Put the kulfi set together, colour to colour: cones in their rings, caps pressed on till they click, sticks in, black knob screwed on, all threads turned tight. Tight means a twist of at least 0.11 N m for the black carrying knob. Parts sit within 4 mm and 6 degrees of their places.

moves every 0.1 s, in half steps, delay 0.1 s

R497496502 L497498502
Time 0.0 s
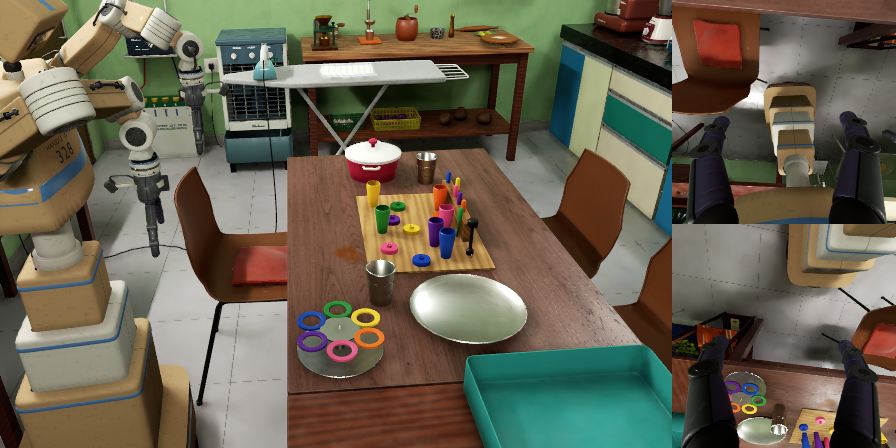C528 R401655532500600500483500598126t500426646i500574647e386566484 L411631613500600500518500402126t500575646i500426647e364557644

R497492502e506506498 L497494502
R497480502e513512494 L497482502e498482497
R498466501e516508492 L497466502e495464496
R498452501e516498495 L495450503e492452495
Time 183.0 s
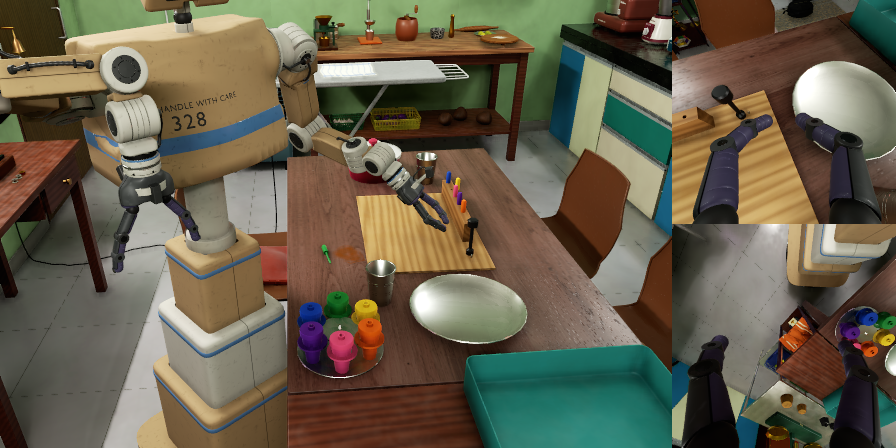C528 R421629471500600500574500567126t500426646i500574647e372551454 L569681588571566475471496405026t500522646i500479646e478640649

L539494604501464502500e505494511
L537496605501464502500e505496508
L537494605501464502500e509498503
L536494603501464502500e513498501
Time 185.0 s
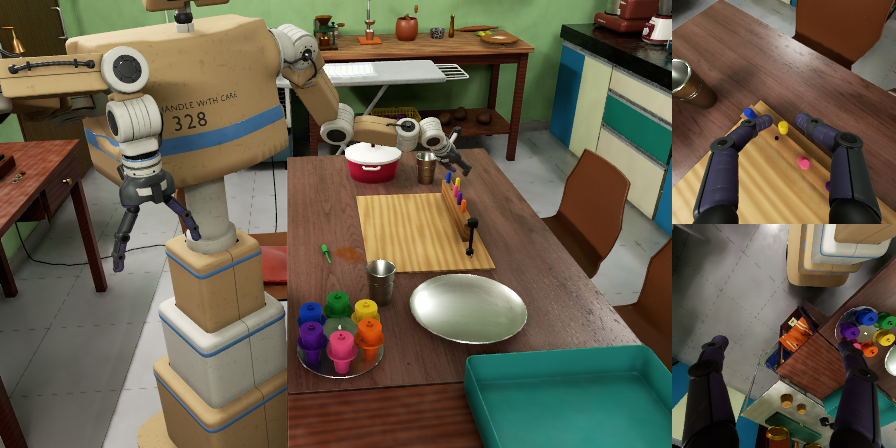C528 R421629471500600500574500567126t500426646i500574647e372551454 L597686679549572549570500429026t500522646i500479646e500635649

hold
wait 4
L496496498
hold
hold
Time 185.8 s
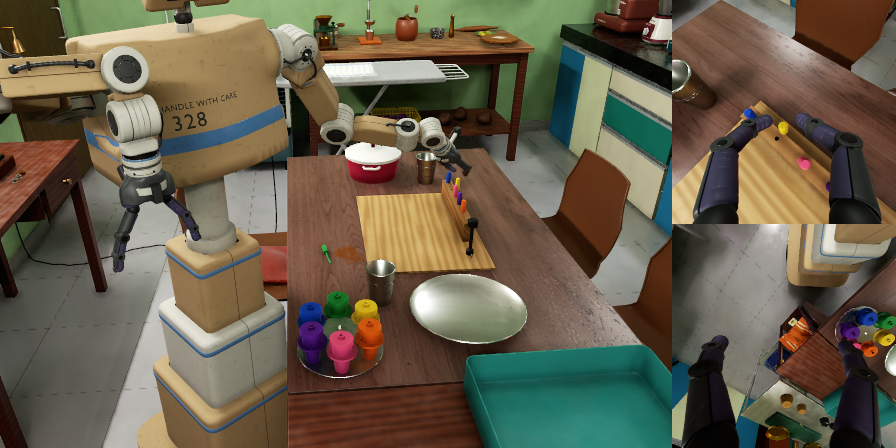C528 R421629471500600500574500567126t500426646i500574647e372551454 L597686679550572549570500429026t500522646i500479646e500635649

hold
L496508501
L494522502
L494532502
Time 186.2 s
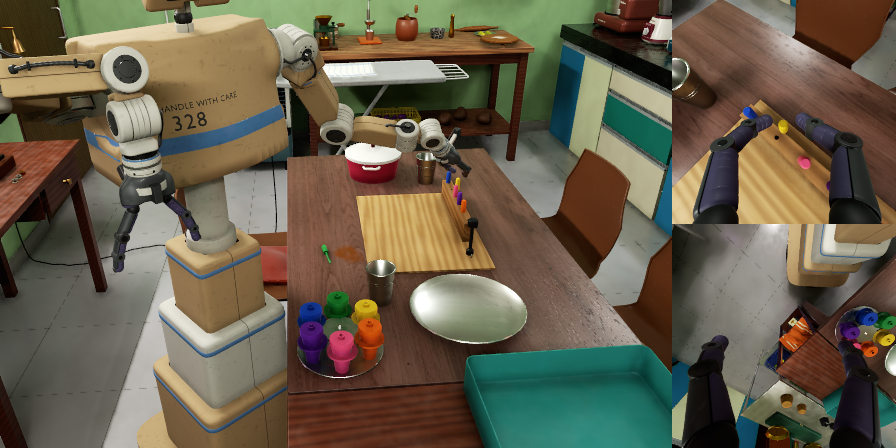C528 R421629471500600500574500567126t500426646i500574647e372551454 L596687679550572549570500429026t500522646i500479646e500635649

L496536501
L496534501e507500496
L496526501t500495500i500504500
L497514502
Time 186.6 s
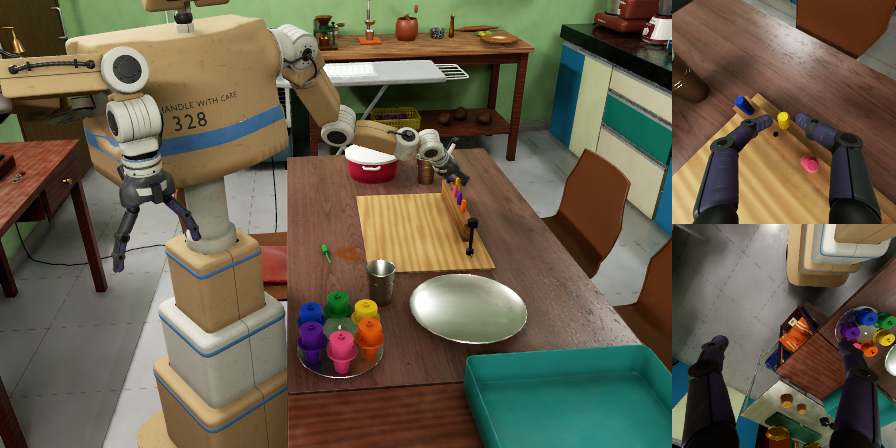C528 R421629471500600500574500567126t500426646i500574647e372551454 L596695679550572549570500429026t500522646i500479646e501635647

Lt500495500i500504500
L497498499t500495500i500504500
Lt500495500i500504500
Lt500495500i500504500
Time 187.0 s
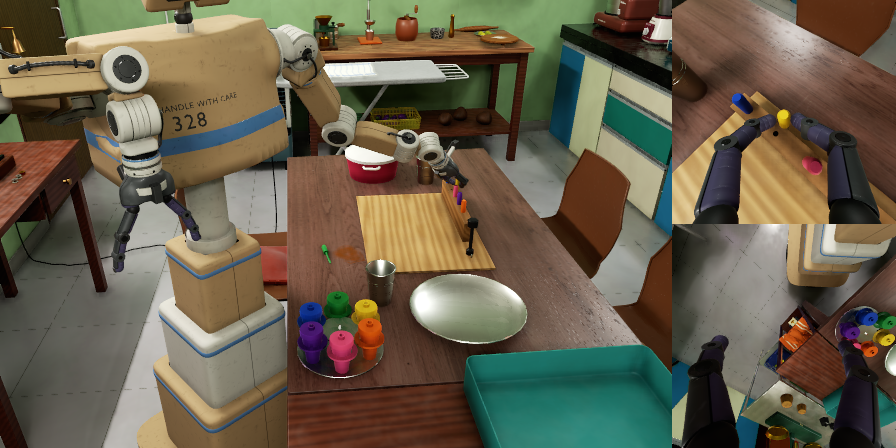C528 R421629471500600500574500567126t500426646i500574647e372551454 L596696679550572549570500429015t500515646i500484646e501635647

Lt500495500i500504500
Lt500497499i500504499
Lt500494497i500510496
Lt500490495i500516493
Lt500490495i500516493
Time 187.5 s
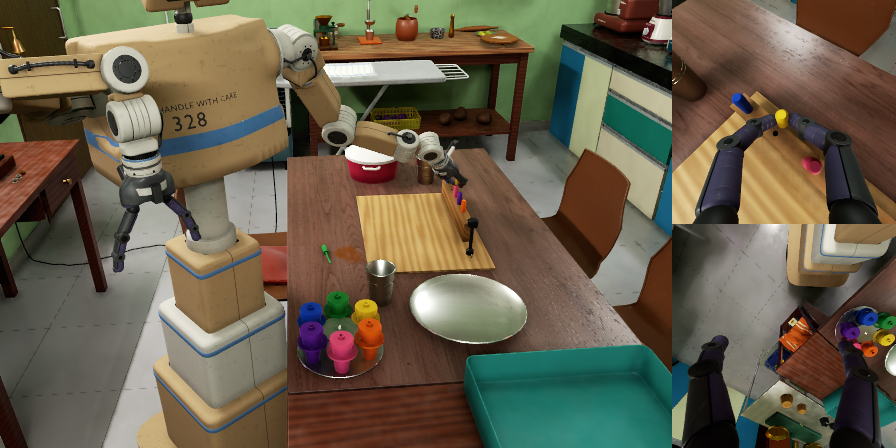C528 R421629471500600500574500567126t500426646i500574647e372551454 L596696679550572549570500429011t500512646i500485647e501635647

Lt500489495i500517493
hold
hold
Le503490512
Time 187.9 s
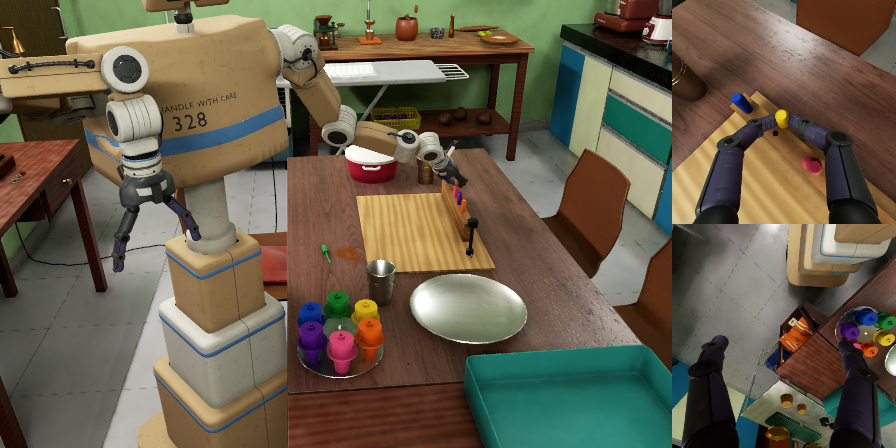C528 R421629471500600500574500567126t500426646i500574647e372551454 L596696679550572549570500429009t500511646i500486646e501635647

Le505482526
L498496501e506478532
L498490501e506480532
L498474501e500482529
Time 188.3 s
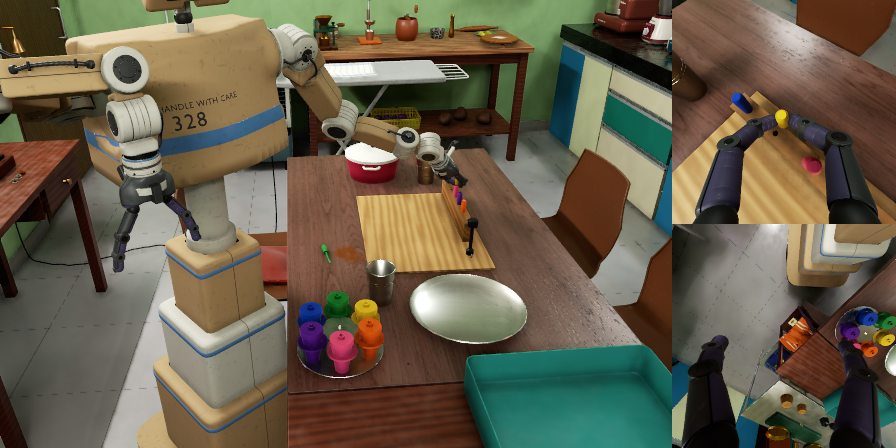C528 R421629471500600500574500567126t500426646i500574647e372551454 L596696679550572549570500429009t500511646i500486646e502633651

L498452501e492486524
L497422499
L497400495500502500500
L494394483500504500500
